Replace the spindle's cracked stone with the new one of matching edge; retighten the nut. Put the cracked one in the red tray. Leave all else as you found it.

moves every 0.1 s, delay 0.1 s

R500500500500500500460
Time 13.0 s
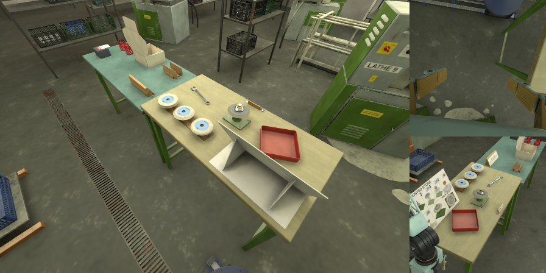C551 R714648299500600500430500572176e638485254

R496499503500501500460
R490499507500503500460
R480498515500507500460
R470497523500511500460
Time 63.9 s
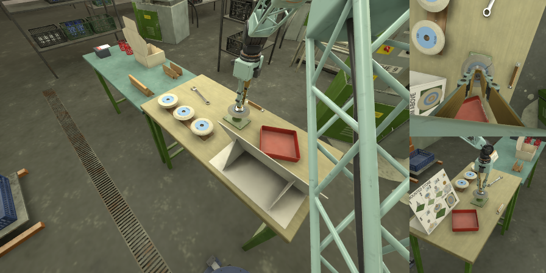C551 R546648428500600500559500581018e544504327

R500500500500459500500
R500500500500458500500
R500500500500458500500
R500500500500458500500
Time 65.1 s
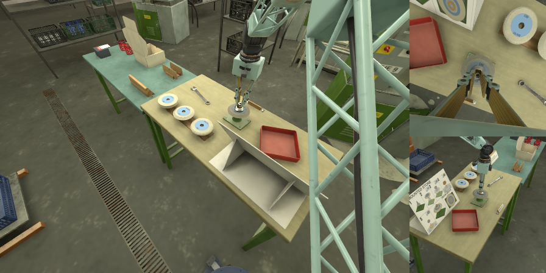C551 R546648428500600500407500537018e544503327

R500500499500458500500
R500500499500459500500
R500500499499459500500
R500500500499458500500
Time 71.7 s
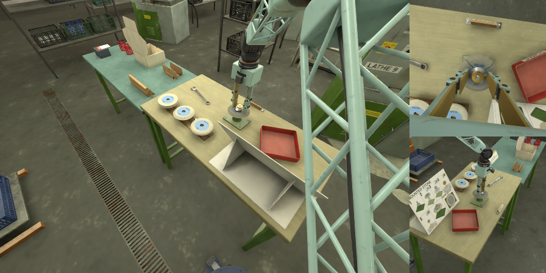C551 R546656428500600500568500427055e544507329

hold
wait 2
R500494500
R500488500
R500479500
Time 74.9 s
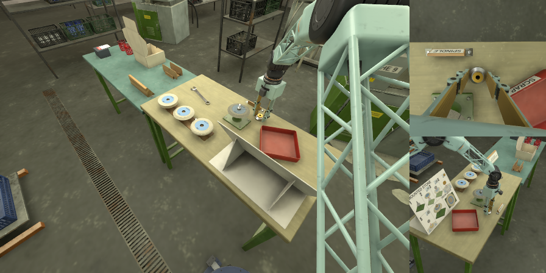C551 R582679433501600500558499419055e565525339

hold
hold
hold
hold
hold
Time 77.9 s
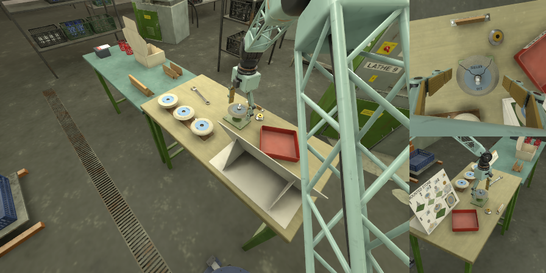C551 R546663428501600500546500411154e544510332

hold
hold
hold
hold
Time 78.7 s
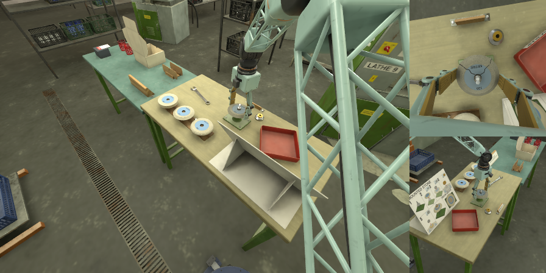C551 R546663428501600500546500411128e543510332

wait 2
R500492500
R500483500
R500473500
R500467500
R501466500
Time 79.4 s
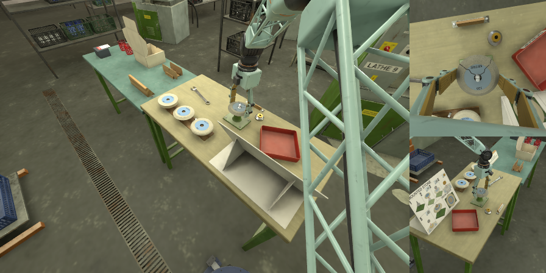C551 R546656428501600500546500411128e543506328

R503468498
R511477491500501500500
R520484481500502501500
R530492470500503501500
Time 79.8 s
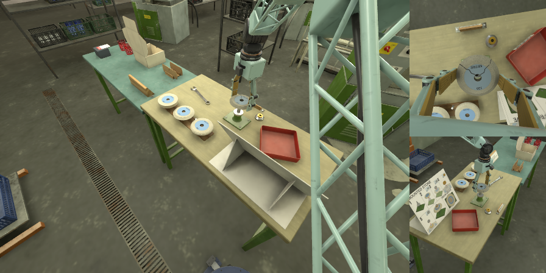C551 R549645425501600500546500411128e546499323

R538495463499503500500
R541498460499503500500
R542498459498503500500
R542498459498504500500
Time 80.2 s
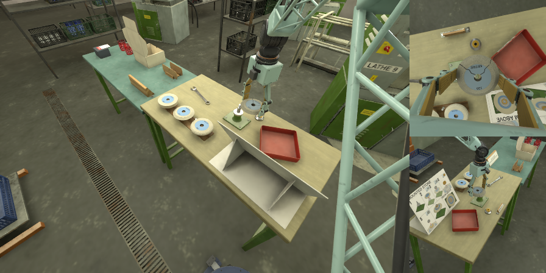C551 R564644410500600502542502409128e555489313

R542498459498504499500
R542498459498503499500
R542500460498503499500
R539508462498503499500
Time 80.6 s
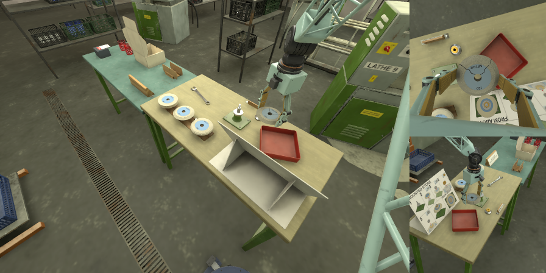C551 R581644393500600502537502407128e565482304

R535518466498503499500
R525531476
R515539486498501499500
R506536495
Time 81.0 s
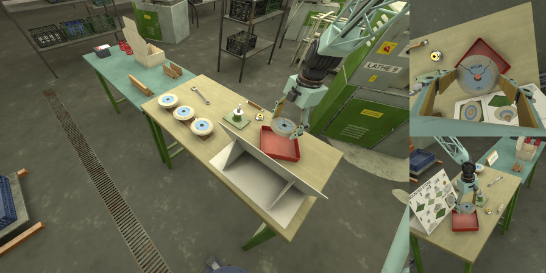C551 R594654381499600501534501406128e572484305

R502525498
R500511500
hold
hold
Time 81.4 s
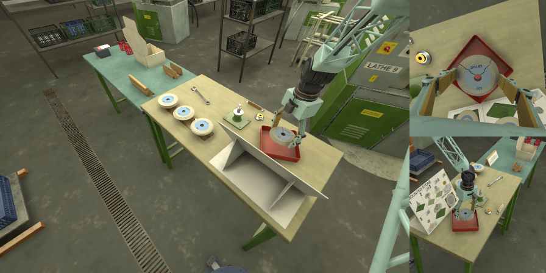C551 R595663380500600499534499406128e573488308

hold
R500505500
R500512499
R500523500
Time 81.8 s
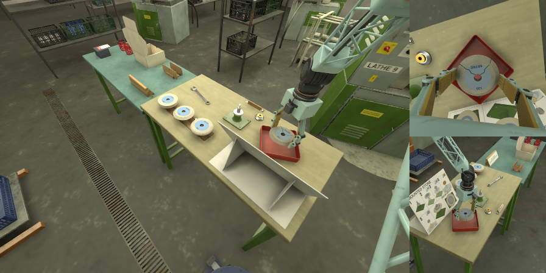C551 R595665380500600499534499406128e574489310

R500528500
R500528500
R500521499
R500513500
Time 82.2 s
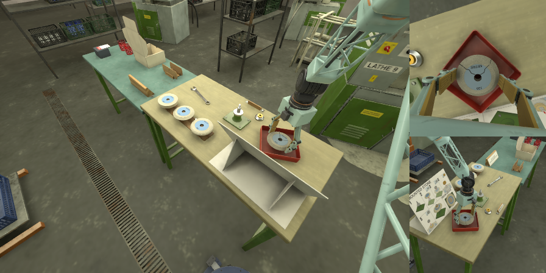C551 R595676380500600499534499406128e576496315

R500509500
R500504500
hold
hold
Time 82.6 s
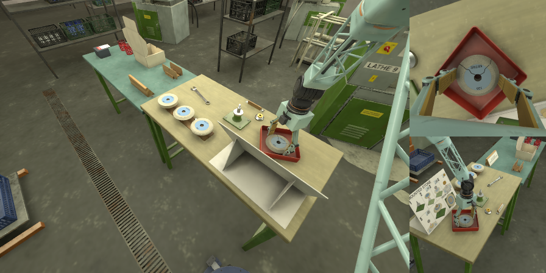C551 R595680380500600500534499406128e576497317

hold
R500501500500500500518
hold
hold
hold
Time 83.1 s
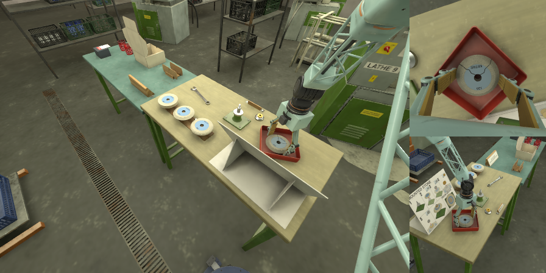C551 R595680380500600500534500406143e576498317

hold
hold
R500495500
R500487500
R500474500
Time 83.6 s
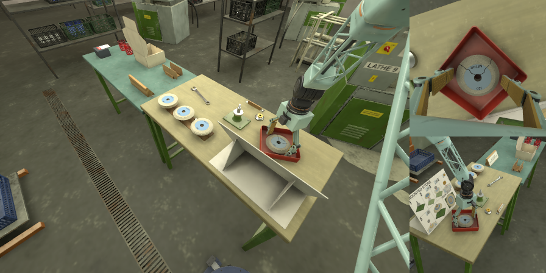C551 R595679380500600499534499406146e576496316

R500461500
R497451501500501500500
R493446504
R484450510499502500508
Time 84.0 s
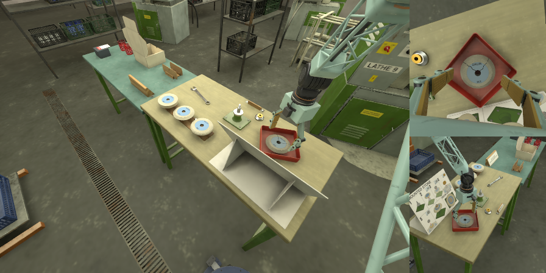C551 R594662380501600501533500406146e572485306

R473457516499503500500
R462469522499505500500
R455481526499506500500
R451492529499506501500
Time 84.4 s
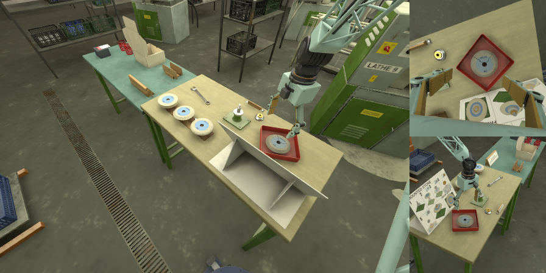C551 R582645388501600500528500404154e562481303

R449499530500506501500
R449501529500506501500
R449501529501506501500
R449502529501506501500
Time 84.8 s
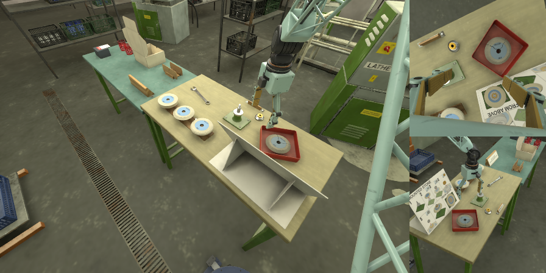C551 R562644399501600499519499402154e551485310

R448501527501506501500
R447501525501506501500
R447501523501506501500
R446500521501506502500
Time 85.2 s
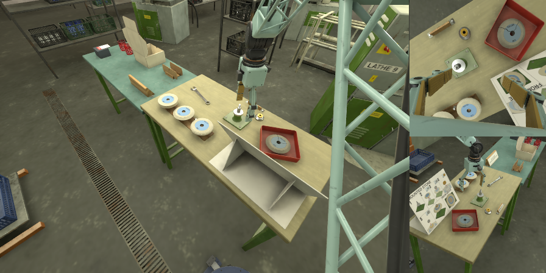C551 R541644410502600498510498401154e539491316

R445502520501506502500
R445501518501506501500
R445501516501506501500
R445501516502505501500
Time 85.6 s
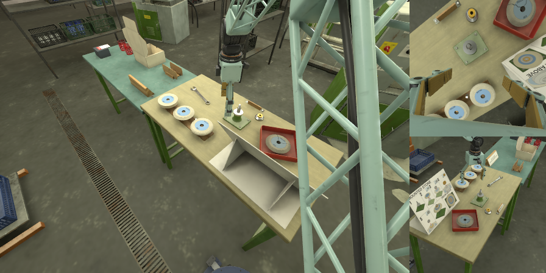C551 R521644417501600498502498400154e529496320

R445501516501505501500
R444500516501506501500
R445501516501506501500
R445501515501506502500
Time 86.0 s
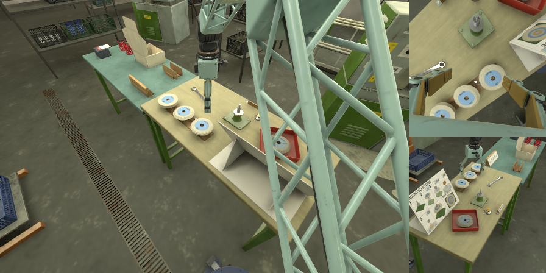C551 R495644425502600499492499400154e513505325

R445501516501506502500
R448505515501506501500
R452511514501505501500
R464522510501504501500
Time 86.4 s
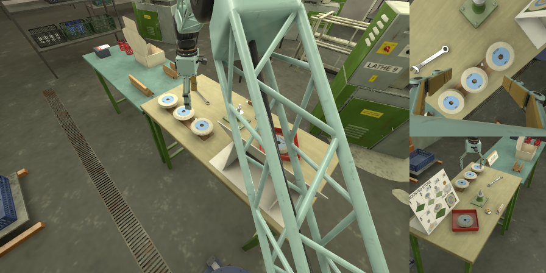C551 R476644430501600498485499401154e504512328

R479535506
R491538503
R498532501
R500518500
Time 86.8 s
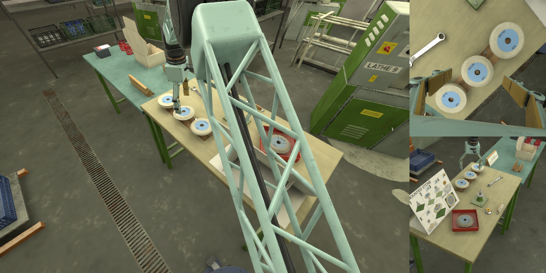C551 R465658433502600498481499402154e497524333

R501508500
R501501501501500501500
hold
hold
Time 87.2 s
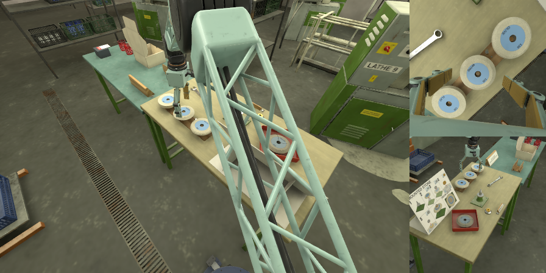C551 R465661434500600499481499402154e497524334

R500506500
R500512500
R499521500
R499524500
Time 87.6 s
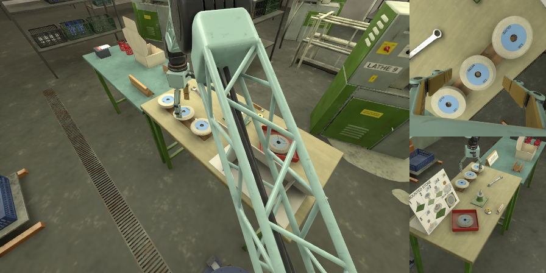C551 R465665434500600499481499402154e497527335

R500523500
R500517500
R500508500
hold
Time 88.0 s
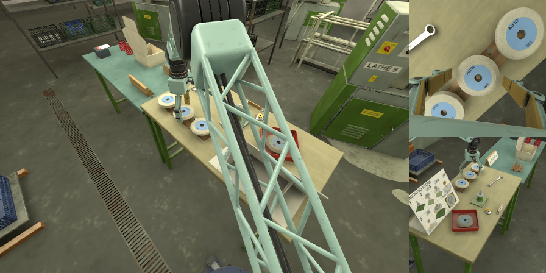C551 R465673434500600499481499402154e496531337

hold
R500499500500500500464
R500500500
hold
hold
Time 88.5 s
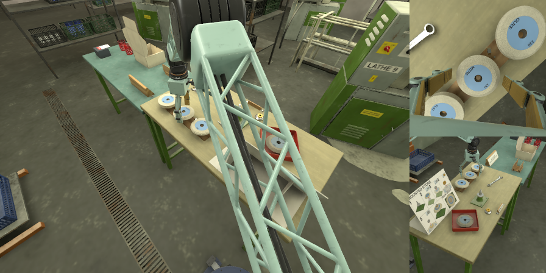C551 R465673434500600499481499402154e496530337

hold
hold
hold
hold
hold
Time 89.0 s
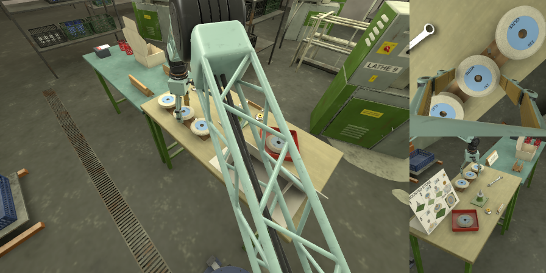C551 R465673434500600499481499402127e496530337

hold
hold
hold
R500492500
R500482500
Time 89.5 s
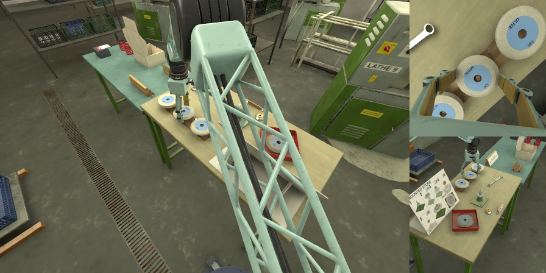C551 R465673433500600499481499402126e496530336

R501466500
R502455500
R508453499500499500500
R516455499500498500500
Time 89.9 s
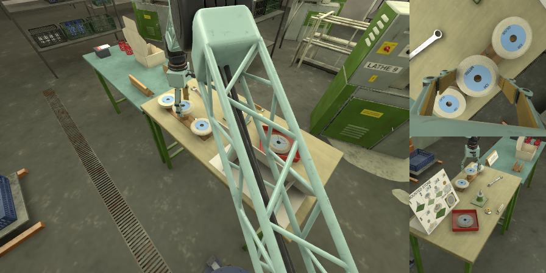C551 R466657433500600500482500402126e498521332

R529463498500497500500
R541470498499496500500
R550482497499495500500
R556492496499494500500
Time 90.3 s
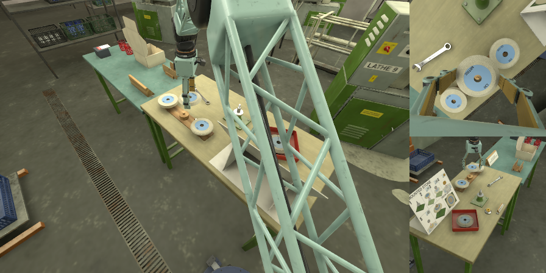C551 R481645432500600500488500401126e508511328

R558497496499494500500
R558498496499494499500
R557498497500494499500
R557498496500494498500
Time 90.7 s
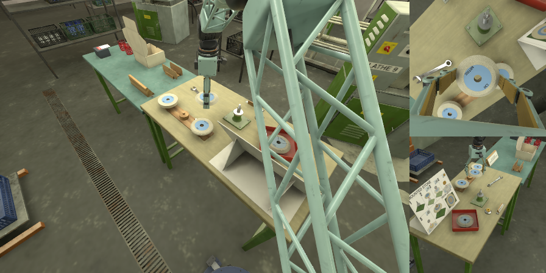C551 R505645431499600500497500400126e522506327

R557498496500495499500
R557499496499495499500
R557498497499494499500
R555499496500494499500
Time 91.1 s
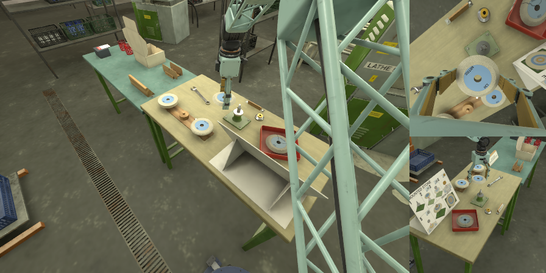C551 R529645429499600500505500400126e535503326

R548500497500495499500
R539502497500496499500
R523508499
R510512499500499498500
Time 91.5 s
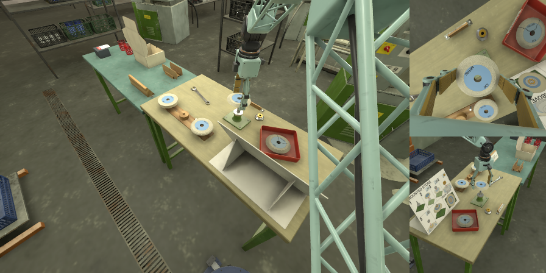C551 R545646428499600500511500401126e544503326

R502509500
hold
R499498500
hold
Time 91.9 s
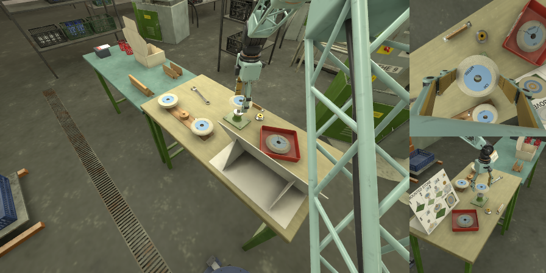C551 R546649428501600500511500401126e544504327

R500500499
R500504499
R500509500
R500514500
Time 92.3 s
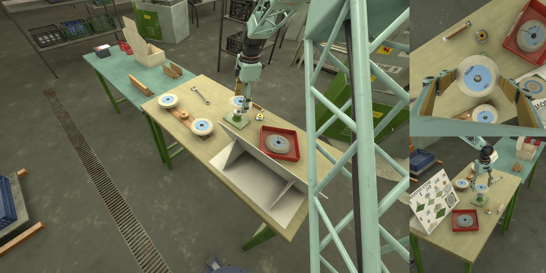C551 R546651428500600500511500401126e544505328

R500516500
R500517500
R499516500
R500515500
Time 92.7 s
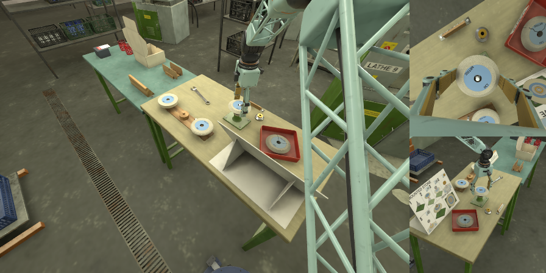C551 R546659428500600499511499401126e544508330

R500514500
R500511500
R500508500
hold
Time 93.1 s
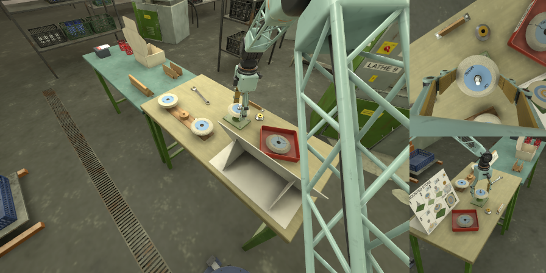C551 R546664428500600500511500401126e544511332

R500500500
hold
hold
R500501500500500500518
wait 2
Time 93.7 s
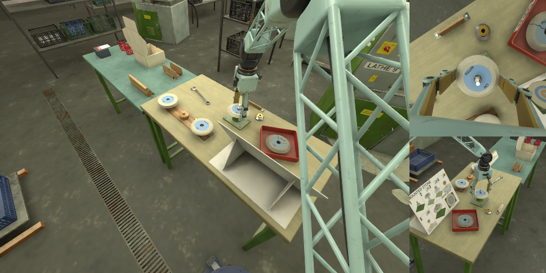C551 R546664428500600499511499401127e544512333

hold
hold
hold
R500496500
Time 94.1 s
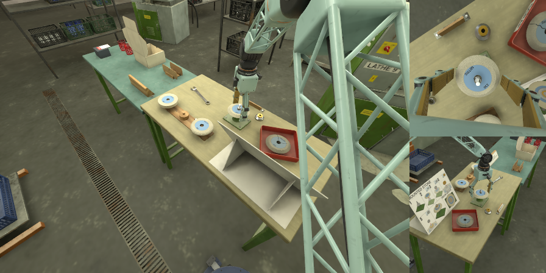C551 R546664428501600499511499401145e544511332

R500488500
R500475499
R501462499
R507458501500498500460
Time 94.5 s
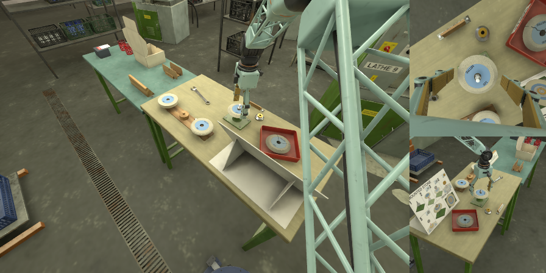C551 R546655428501600500511500401145e544506329

R517463503500496500460
R531478505499493500460
R545490506499489500500
R554500507500487500460
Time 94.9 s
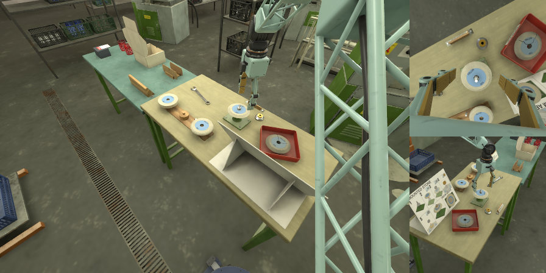C551 R558644430501600500522500402120e550503326

R557505507500487500460
R551514507500488500472
R541528506500490500500
R527541504500494499500
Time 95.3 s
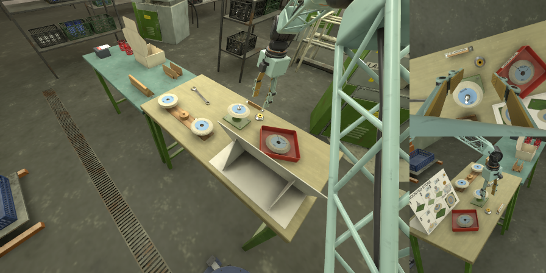C551 R578650432499600499538500408078e562510330

R514546501501497499500
R504544500
R500533499
R499519500
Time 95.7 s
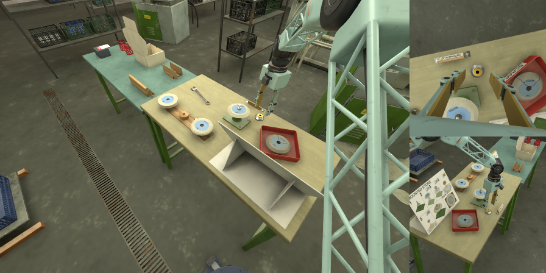C551 R582667432499600499541500409078e565519335

hold
hold
hold
hold
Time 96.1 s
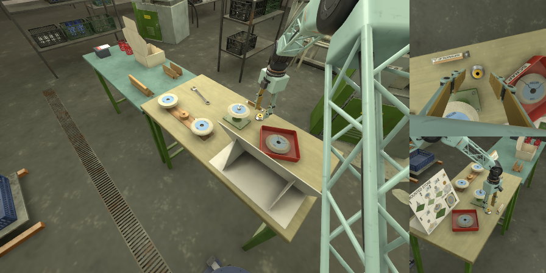C551 R582668433500600500541500409078e565519336

R499506500
R499511500
R500518500
R500521500
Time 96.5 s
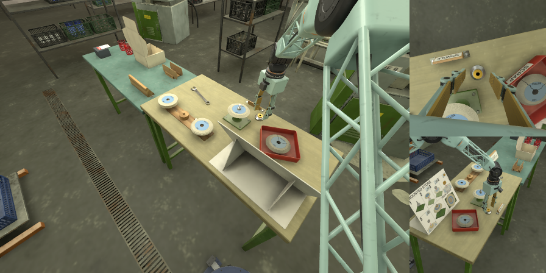C551 R582673433500600500541500409078e565521337

R500519500
R500514500
R500506500
R500502500
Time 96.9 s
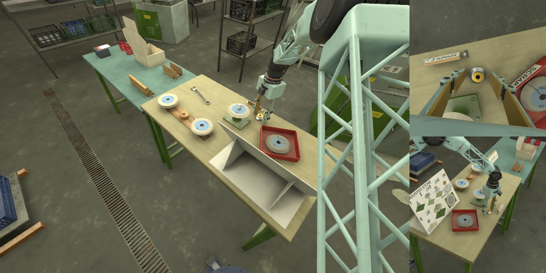C551 R582679433500600500541500409078e566525339

hold
R500500500500500500468
hold
hold
hold
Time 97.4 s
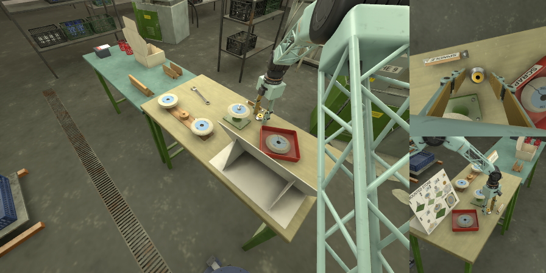C551 R582679433500600500541500409073e566525339

hold
hold
hold
hold
R500493500
